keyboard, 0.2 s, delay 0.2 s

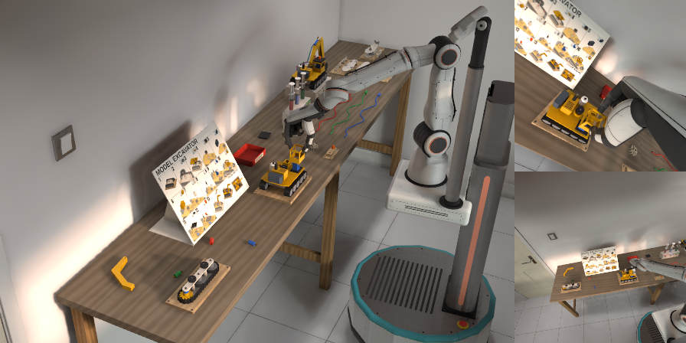R 154 1273 2237, -2 100 0, -89 -1 45, 22, tips 22 36 176, 21 94 178, 9 64 89, -14 60 79, -31 59 72. Base. Camera 1447, 0 53 85, 100 0 0

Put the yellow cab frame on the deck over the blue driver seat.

> f6 w1 x15
